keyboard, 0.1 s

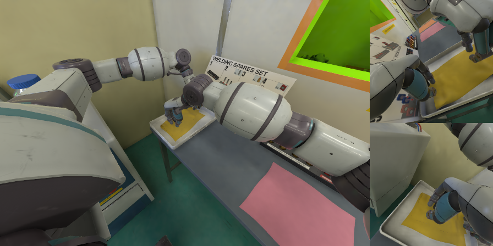R -50 435 441, 0 100 1, -71 -1 71, 13, tips 21 42 153, 30 75 154, 6 75 154. L 50 440 585, 0 100 0, -71 0 70, 12, tips 22 -42 153, 30 -73 154, 6 -74 154. Base. Head 48 45. Camera 487, 0 71 71, 100 0 0

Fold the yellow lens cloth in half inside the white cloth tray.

R> d1 f4 s1 L> f4 thumb 0 4 1 index 0 -3 1 middle 0 -2 0
